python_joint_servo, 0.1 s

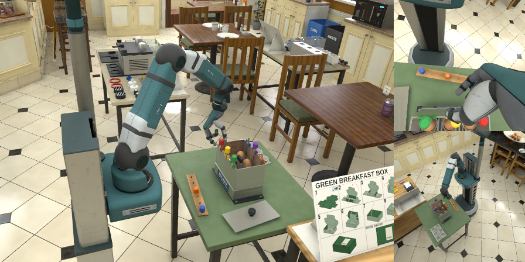R joints -28 25 102 65 -114, 460 172 262, 33 -45 -83, -73 43 -52, 18, tips 15 24 124, 15 71 126, 7 43 74. Torso joints 677. Base. Camera -90 -942 1033, 32 80 -51, 94 -34 5
arm.servo_j([-0.491, 0.429, 1.781, 1.139, -1.991])
arm.gripper.move(0.018)
arm.move_thumb(0.015, 0.024, 0.124)
arm.move_index(0.015, 0.071, 0.126)
arm.move_middle(0.007, 0.043, 0.074)
torso.move(0.677)
base.move(0.000, 0.000, 0.000)

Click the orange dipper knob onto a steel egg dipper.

arm.servo_j([-0.512, 0.423, 1.806, 1.227, -2.221])
arm.gripper.move(0.019)
arm.move_middle(0.007, 0.043, 0.073)
